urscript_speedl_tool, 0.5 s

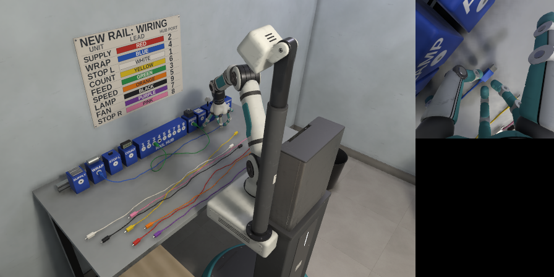R 82 945 1516, 11 99 12, 60 3 -80, 25, tips 0 -20 146, 112 -36 129, 12 17 146, -13 17 146, -110 -35 132. Base. Camera 969, 0 57 82, 100 -1 0

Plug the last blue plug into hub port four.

speedl(in_tool([-0.003, -0.001, 0.016, 0.00, 0.00, 0.00]), a=5)
rq_move(227)
set_thumb([0.000, 0.007, 0.003])
set_index([0.002, 0.000, -0.003])
set_middle([-0.004, -0.006, 0.003])
set_ring([0.005, -0.007, 0.002])
set_little([0.000, 0.000, 0.000])
set_base([0.000, 0.000, 0.000])
